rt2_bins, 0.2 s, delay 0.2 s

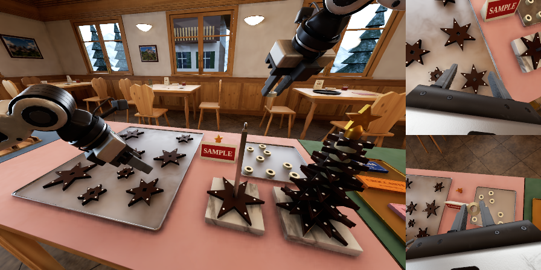R 546 -86 1072, 61 22 -76, 35 -94 1, 28. L 385 250 898, 47 -29 -84, -53 -85 0, 71. Base. Camera 130 19 1131, 87 19 -45, 21 -98 0

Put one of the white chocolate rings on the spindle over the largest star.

0 104 137 131 128 127 131 254 121 165 129 127 128 150 90 128 128 128
